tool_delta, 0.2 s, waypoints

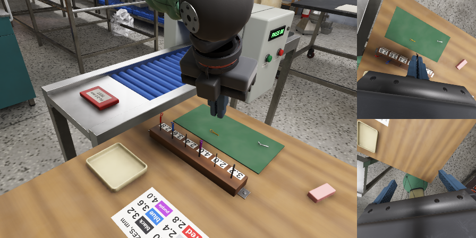R -267 151 152, 0 100 0, -8 0 -100, 110. L 87 253 385, 18 94 30, 86 -1 -51, 3. Camera 365, 3 58 81, 100 -4 0

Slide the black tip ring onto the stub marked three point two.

R499500500 L468523493485540525497
